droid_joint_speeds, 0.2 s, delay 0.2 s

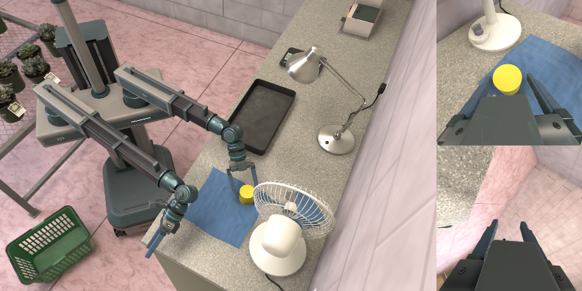R joints -35 160 194 -57 -94 -34, 770 95 91, 43 -72 -54, 73 -7 68, 50. L joints 38 51 80 32 -56 -48, 639 497 52, 71 0 -70, 0 -100 0, 80. Torso joints 641. Camera 1191 255 1225, -56 14 -82, 28 96 -3

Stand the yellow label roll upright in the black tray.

[0.00, -0.001, -0.001, -0.01, 0.00, 0.00, 0.37, -0.04, 0.017, 0.016, -0.13, -0.09, 0.10, 0.50, -0.006]
